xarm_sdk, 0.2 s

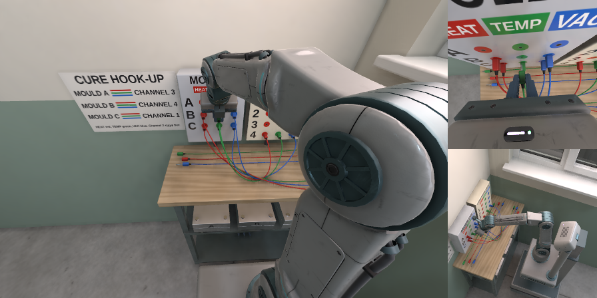R 542 135 227, 49 1 -87, 1 -100 0, 13. Base. Camera 8 145 539, 76 -4 -65, -6 -100 0
arm.set_servo_cartesian([541.8, 134.8, 226.9, -179.9, -29.4, 0.7])
arm.set_gripper_position(98)
base.move(0.0, 0.0, 0.0)

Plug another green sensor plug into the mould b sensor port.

arm.set_servo_cartesian([547.9, 133.8, 223.0, -180.0, -29.3, -0.1])
arm.set_gripper_position(0)
base.move(0.2, 0.0, 0.0)
